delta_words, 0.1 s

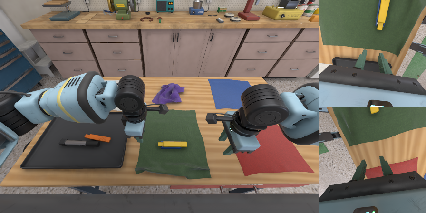R 225 409 181, 1 100 0, 1 0 100, 40. L -70 418 228, 1 100 0, -8 1 -100, 34. Base. Head 0 49. Camera 1358, 0 75 66, 100 0 0

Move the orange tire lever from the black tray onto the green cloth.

R right 0 L left 38 down 1 away 3 cw 1 tipleft 1 B500500500
